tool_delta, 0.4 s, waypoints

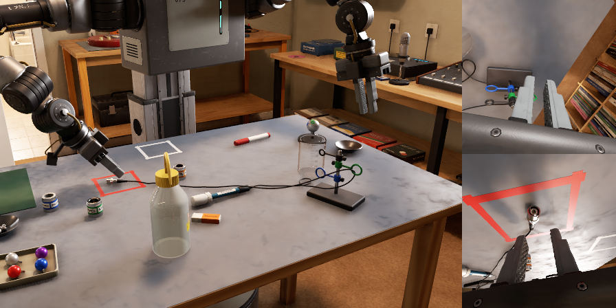R -296 468 1033, 53 79 30, -50 1 86, 30. L 318 297 998, 21 97 -16, 70 -26 -67, 14. Base. Camera 504, 0 38 92, 100 0 0

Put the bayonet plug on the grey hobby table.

R487499435500500500500 L500500500500500500500 B500500500
